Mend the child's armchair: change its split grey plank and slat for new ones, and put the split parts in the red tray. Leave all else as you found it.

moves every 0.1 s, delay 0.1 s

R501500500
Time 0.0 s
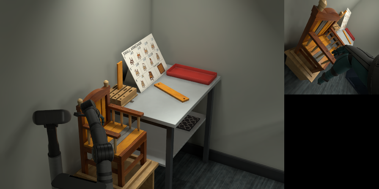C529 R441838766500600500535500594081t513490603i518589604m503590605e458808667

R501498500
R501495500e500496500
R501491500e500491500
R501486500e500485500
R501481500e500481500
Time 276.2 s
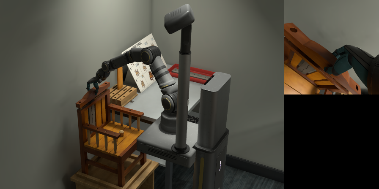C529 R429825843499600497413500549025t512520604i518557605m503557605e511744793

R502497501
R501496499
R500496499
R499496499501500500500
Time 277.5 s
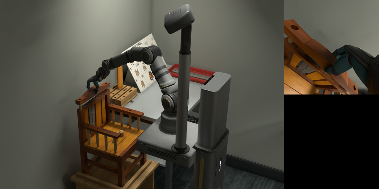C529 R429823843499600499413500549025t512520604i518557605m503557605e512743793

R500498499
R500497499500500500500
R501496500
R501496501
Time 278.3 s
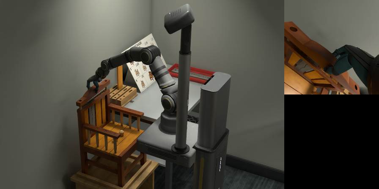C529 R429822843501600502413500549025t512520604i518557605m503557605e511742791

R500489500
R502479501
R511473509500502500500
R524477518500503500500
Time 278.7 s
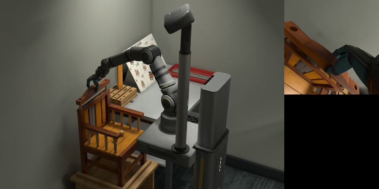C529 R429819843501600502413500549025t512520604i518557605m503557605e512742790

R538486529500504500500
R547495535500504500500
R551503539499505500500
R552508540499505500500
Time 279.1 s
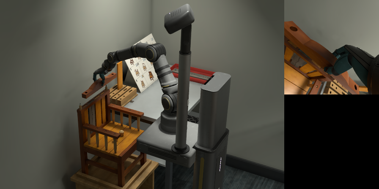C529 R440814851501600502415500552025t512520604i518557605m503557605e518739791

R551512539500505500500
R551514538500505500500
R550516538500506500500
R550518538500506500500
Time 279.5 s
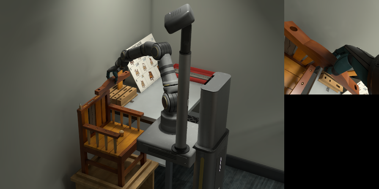C529 R458817865501600502418500557025t512520604i518557605m503557605e526739796

R549520538500505500500
R549521537500505500500
R548523536500505500500
R547525536500505500500
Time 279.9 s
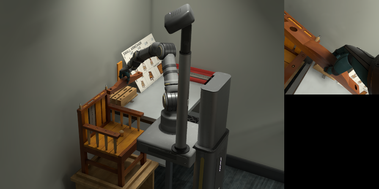C529 R476825879501600501422500563025t512520604i518557605m503557605e533743803

R546528535500504500500
R545530534500503500500
R544534533500503500500
R543537531500503500500
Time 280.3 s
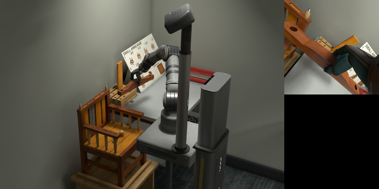C529 R492834892501600501425500567025t512520604i518557605m503557605e540751812

R539541529500503500500
R535545525t503520494
R526549519501502500500
R518550512
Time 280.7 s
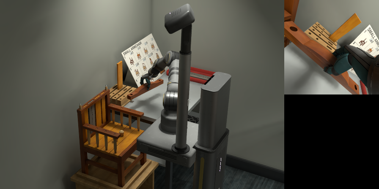C529 R507849902501600500427500569025t512520604i518557605m503557605e546764820

R508543506
R503534502
R500524500500500500500
R499517499
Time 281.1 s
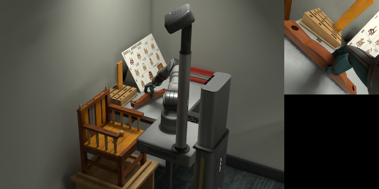C529 R512865906501600501428500570025t513520604i518557605m503557605e548777825

R499510499
R499504500
hold
hold
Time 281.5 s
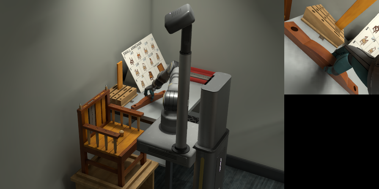C529 R512869906500600501428500570025t513520604i518557605m503557605e548780825

Rt501516496i499491498m501495499
Rt500505499i500497499m500498499
R499502500t500499500i500501500m500501500
R499500500t500499500i500501500
R500490499t500499500i500502500m500502500
R500478499t500498500i500503500m500503500
R500466500t500495500i500506500m500506500
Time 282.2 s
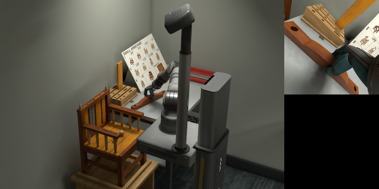C529 R512869906501600501428500570029t513517604i518558605m503558605e548780825

R499461500t500490500i500511500m500511500
R499462500i500510500m500510500
R499468499t500495500i500507500m500507500
R500480500t500498500
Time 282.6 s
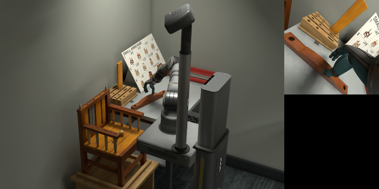C529 R512856906501600501428500570046t513509605i518568605m503568605e548771823

hold
hold
hold
R499500499
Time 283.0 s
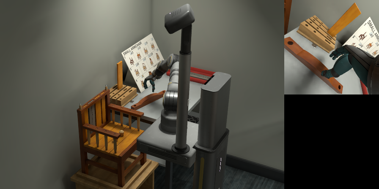C529 R512851906501600501428500570051t513507604i518571605m503571605e548768822

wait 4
Ri500501500
Rt500496501i499506501m500491498
Rt500490500i497512500m501475484
Rt500485499i496515499m502469469
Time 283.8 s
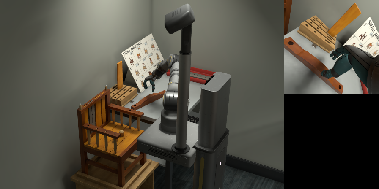C529 R512851905501600501428500570052t513506605i518572606m503569605e548768822

Rt500486498i496512498m502476466
Rm501489475
hold
Rm500498494
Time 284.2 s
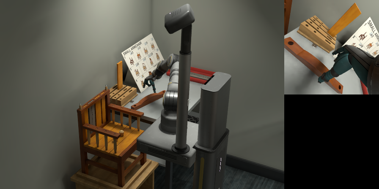C529 R512851905501600501428500570059t513491604i513588604m505537570e548768822

Rm500500496
R495499496499502501500t500510501i500495501
R487498488498507502500t500516501i500489501
R475496477497513504500i500489501
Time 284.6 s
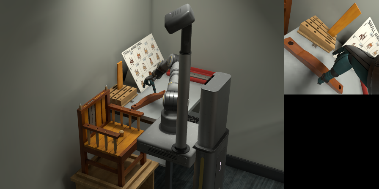C529 R511851905500600500429500570058t513491604i513587604m505537563e548768822

R465495466496519506500t500505500
R458495457495524508500t500503500i500495500
R455496451494527509500t500504500i500497500m500500499
R453496448494528510500t500512500i500491501m500500498
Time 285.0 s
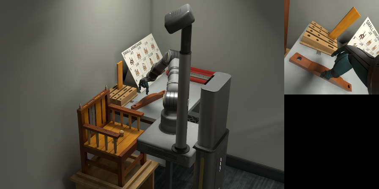C529 R500850895493600497444499583040t513504604i513576605m505537563e542758817

R453497447495528511500t500501500i500498500m500500499
R453497446496527512500t500498500
R454498445497527513500m500500501
R454499444498526513500
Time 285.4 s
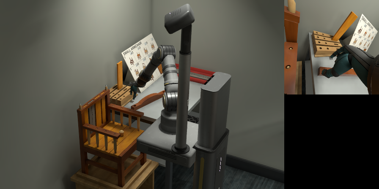C529 R483849876478597495476499597033t513509605i513571606m505537562e531747807

R455501444499525514500e480493484
R455503443501524514500
R455505443502523515500
R454507444503522516500
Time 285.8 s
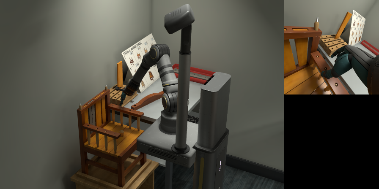C529 R467849856461592504508499600036t513506604i513573605m505537562e523744801

R453510445504521518500
R452515450506519520500
R452520458508518522500
R457524471509515520500
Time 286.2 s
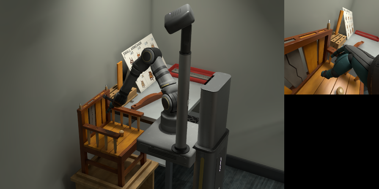C529 R450852837446581520534499594036t513506604i513573605m505537562e511749800

R464526486508511516500
R472526499506507510500e473543504
R477524507
R484518509501501502500
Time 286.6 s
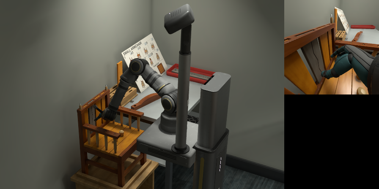C529 R436860830435566536548499588036t513506604i513573605m505537562e496766800

hold
R498503503
R500500501
hold
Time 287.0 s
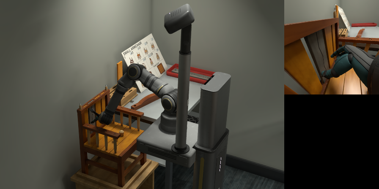C529 R431865832434565538549499587036t513506604i513573605m505537562e493772801

hold
R497499503500500501500
R493499506
R491499507499500501500
R492500505
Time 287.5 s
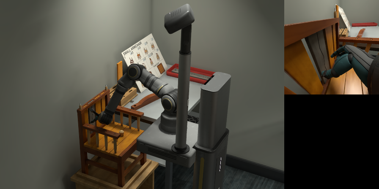C529 R430865833433564538549499587036t513506604i513573605m505537562e493772801

R494500504
R494500504
hold
Ri500501500
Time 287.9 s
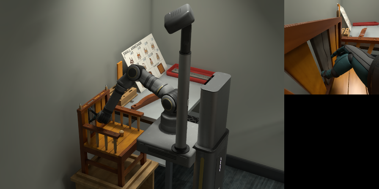C529 R428865835433565537549500587035t512506604i513572605m505537562e493773801

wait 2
Rt501499500
Rt501500500i500498500
Ri500495500
hold
Rt500504500i500497500
Rt501510500i501494500m500500498
Rt501514499i501490499m500500497
Ri501489499
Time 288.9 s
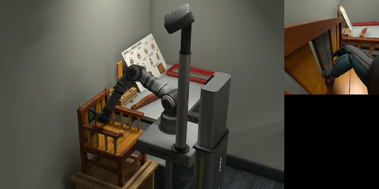C529 R427865835433565537549500587034t512507604i513570605m505537562e493774801

Rt501513499i501488499m500500497
R500498501m500500497
R500494501
R500488501m500500497
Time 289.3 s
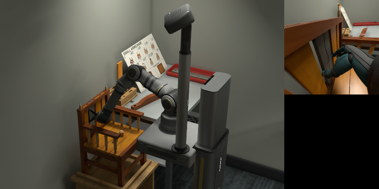C529 R427865835433565537549500587033t512508604i513570605m505537558e493774801

R500484500
R501483500
R501484500m500500498
R501486500
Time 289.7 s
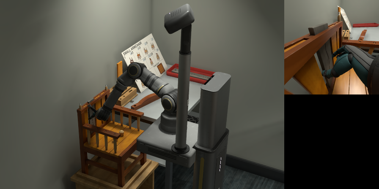C529 R427859835433565537549500587033t512508604i513570605m505537555e494770801

R502492499
R502499499m500501498
R502504500
R501507500
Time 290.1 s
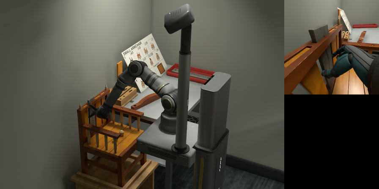C529 R428857835433564537549500587033t513508604i513570605m505537553e495767801

R501505500
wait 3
R501500500t500506500i500494500
Rt499500500i500499500
Rt500499500i500501500
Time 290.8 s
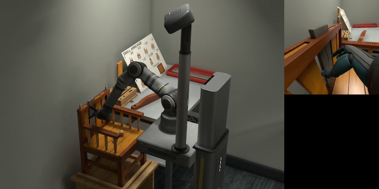C529 R428859835433564537549500587034t513508604i513570605m505538552e495769801

Rt500498500i500502500
Rt500498500i500502500
Ri500502500
Rt500498500
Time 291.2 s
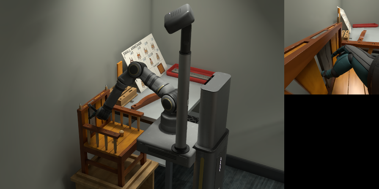C529 R428859835433565537549500587036t513506605i513572605m505538552e495769801

Ri500502500
R502499499t500497500i500503500
R506499497
R511497494
R514493493t500496500i500503500
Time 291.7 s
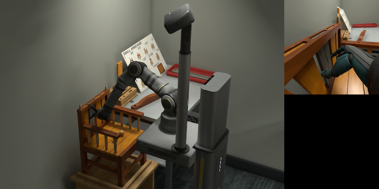C529 R429859834433565537549500587038t513505605i513573606m505538552e495768801

R513485493501500501500t500499500i500501500m500499504
R512476494502500503500t500501500i500499500m500500505
R508466496503500505500m500500505
R504456499505500509500m500500505
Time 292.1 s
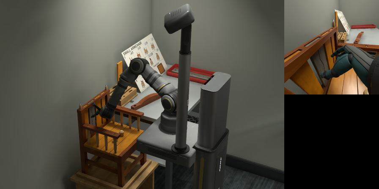C529 R433853831432562538549500587040t513504605i513574606m505537556e497763800

R500453501506500510500i499500500m500500504e516474493
R498454501506500511500m500499504
R495464503505500509500
R490478506503500506500
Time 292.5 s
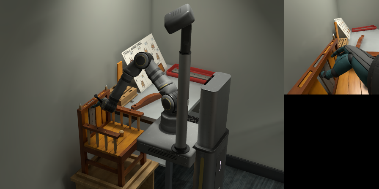C529 R433837831425551541548500587038t513505605i513574605m505537561e503754797

R489491507502500503500m500500501
R492498505
hold
hold
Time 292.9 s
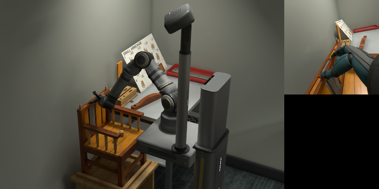C529 R430833833423547543548500587038t513505605i512574605m505537562e503752797

hold
R506508497499502499500i500499500
R513518493498503497500t500505500i500495500m500500499
R519531489497505495500t500501500i500499500m501500500
R521540488496505492500t500505500i500495500m500500499
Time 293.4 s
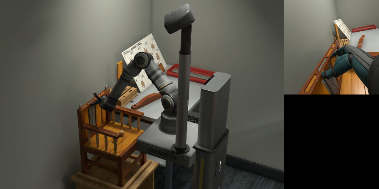C529 R433837832425549544550500586035t513506605i512572606m505537562e503753797

R516549491494501490500t500499500i500501500m500500501
R509552496494497489500
R497547503494495491500i500503500
R489538507496496494500e490528509
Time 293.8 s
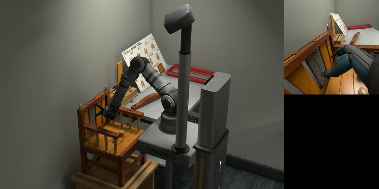C529 R438854829431560541551500586035t513507605i512571606m505537563e498760799

R483529510e491527507
R484522510
R489513507
hold
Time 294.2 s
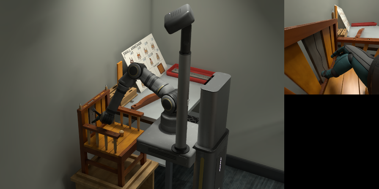C529 R432864832433564538549500587036t513506605i512573606m505537563e494770801

R499501501
hold
hold
R496499503500499499500
R493498505
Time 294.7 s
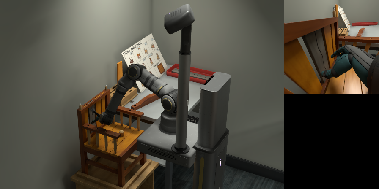C529 R432865832433564537549500587036t513506605i512573606m505537563e494772801

R491498507
R492499506
R493499505
R494500504
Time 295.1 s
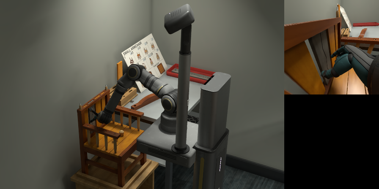C529 R429865834433565537548500588036t513506605i512573606m505537563e493773801

R496499503
hold
Ri501502500
hold
hold
Ri500496500
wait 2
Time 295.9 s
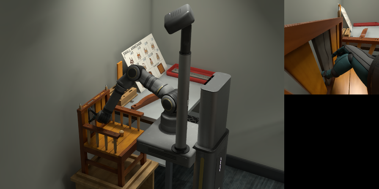C529 R427865835433564537548500588036t512506605i513571606m505537563e493773801

Rt500504500i500499500m500500499
Rt501509500i501495500m500500498
Rt501514499i501490499m500500497
hold
Rt501513499i501489499m500500497
R500497501i501489499
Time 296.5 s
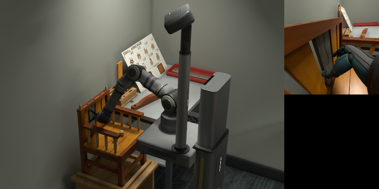C529 R427865835433564537548500588033t512507604i513569605m505537560e493773801

R500491501m500500497
R500486501
R501483500
R501483500m500500497
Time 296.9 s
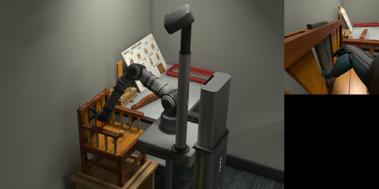C529 R427862835433564537548500588033t512507604i513569606m505537557e494772801

R501485500
R501489500
R502495499m500501498
R502502499
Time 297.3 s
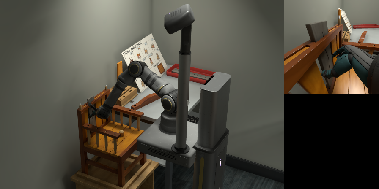C529 R428857835433564537548500588033t512508604i513569606m505537554e495767800

R502506500
R501506500
R500503500
R500501500
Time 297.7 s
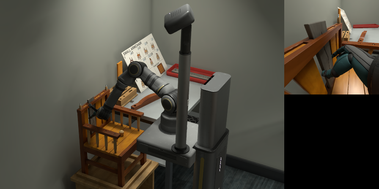C529 R428859835433564537548500588034t512508604i513569606m505538553e495768801

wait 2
Rt500506500i500494500
Rt499500500i499500500
Rt500499500i500501500
Rt500498500i500501500
Rt500498500i500502500
hold
Rt500498500i500502500
R500500501
R502500500
R506500497t500497500i500503500
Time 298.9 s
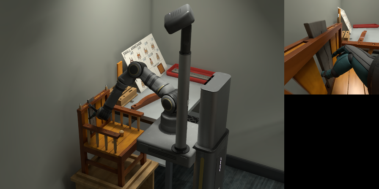C529 R428859835433564537548500588036t513506605i513571606m505538553e495768800

R511498495
R514493493t500499500
R513485493500500501500t500501500m500499504
R511476494501500502500i500499500m500500505
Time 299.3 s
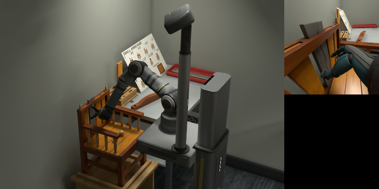C529 R431858833433564537548500588040t512504605i513574606m505538553e496766800

R508465496503501505500m500500505e514476497
R504456498505501509500m500500505
R500452500506500511500m500499504
R498454502506500511500m500499503
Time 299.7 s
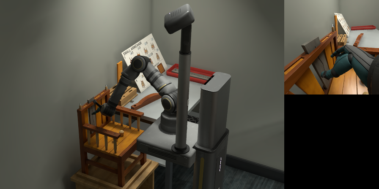C529 R434847831430560539548500588038t513505605i513573606m505537559e500758799

R495464504505500509500m500500502
R490479506503500506500
R488491507
R492498505501500501500
